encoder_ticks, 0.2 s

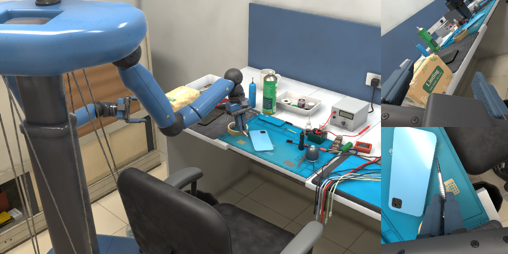R joints 47 19 99 -11 -114 -89, 367 -586 817, -9 -17 -98, -61 79 -8, 9. L joints -19 7 78 93 -67 -146, 468 -134 830, 7 -100 2, -64 -6 -77, 94. Torso joints 585. Base. Camera -1325 -737 1774, 85 19 -49, 19 -98 -4
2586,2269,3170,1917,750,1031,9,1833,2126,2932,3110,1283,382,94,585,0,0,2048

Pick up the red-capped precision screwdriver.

2635,2352,3094,1996,738,1258,6,1834,2126,2932,3110,1283,382,94,585,0,0,2048
